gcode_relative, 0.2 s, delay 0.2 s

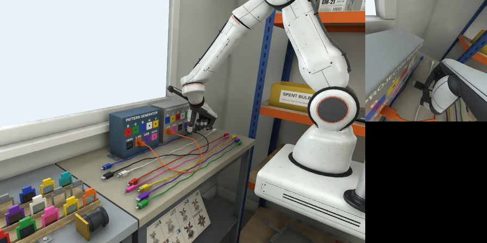R 586 -100 40, 19 -1 -98, -1 -100 1, 0, tips 24 55 154, 26 77 157, 9 62 94, -14 59 84, -31 57 76. Base. Camera 6 783 427, 56 -77 -30, -79 -61 6

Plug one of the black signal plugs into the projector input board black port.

G91 G1 X11.6 Y0.0 Z-0.2 A0.0 B0.0 C-1.7 S0.0
